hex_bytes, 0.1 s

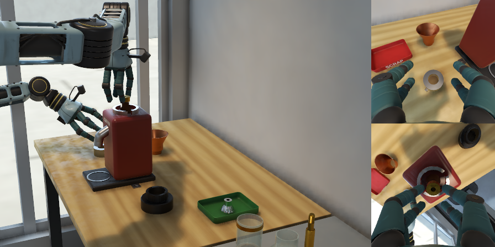R -182 396 1387, 0 100 0, -22 0 -98, 31, tips 18 -23 131, 19 24 131, -19 23 131, -19 -23 131. L -275 556 1554, 81 59 -2, -3 0 -100, 72, tips 19 44 131, 19 -44 131, -19 -45 131, -19 44 131. Base. Camera 642, 0 33 95, 100 -1 0

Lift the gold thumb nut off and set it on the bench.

8007C7802806816A92BA38008008008008008008008008008008008008008008008008008005B2800800800800800800800800800800800800800800800
